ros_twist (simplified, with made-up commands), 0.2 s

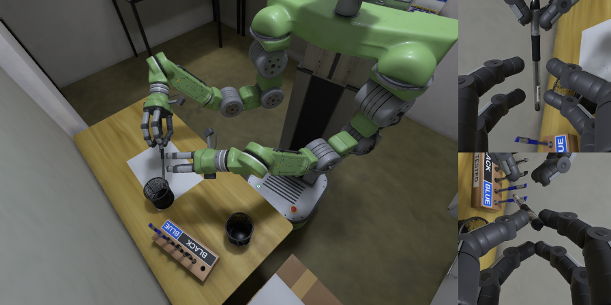R 560 -276 281, 71 57 -41, 46 6 89, 7, tips 18 -12 146, 18 11 146, -18 6 147, -18 -6 147. L 571 -195 261, 42 -85 -31, -67 -6 -74, 20, tips 18 18 146, 18 -18 146, -18 -17 146, -18 18 145. Base. Camera 732 172 805, -43 -39 -82, -63 78 -4

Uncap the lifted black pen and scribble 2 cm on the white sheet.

right_twist: {linear: {x: 0.005, y: 0.000, z: 0.001}, angular: {x: 0.00, y: 0.00, z: 0.00}}
right_gripper: {position: 0.000}
right_thumb: {thumb_x: 0.000, thumb_y: 0.000, thumb_z: 0.000}
right_index: {index_x: 0.000, index_y: 0.000, index_z: 0.000}
right_middle: {middle_x: 0.000, middle_y: 0.000, middle_z: 0.000}
right_ring: {ring_x: 0.000, ring_y: 0.000, ring_z: 0.000}
left_twist: {linear: {x: 0.041, y: -0.081, z: -0.039}, angular: {x: -0.15, y: 0.09, z: -0.03}}
left_gripper: {position: 0.008}
left_thumb: {thumb_x: 0.000, thumb_y: -0.045, thumb_z: -0.015}
left_index: {index_x: 0.000, index_y: 0.064, index_z: -0.025}
left_middle: {middle_x: 0.000, middle_y: 0.067, middle_z: -0.024}
left_ring: {ring_x: 0.000, ring_y: -0.063, ring_z: -0.020}
cmd_vel: {linear: {x: 0.000, y: 0.000}, angular: {z: 0.00}}
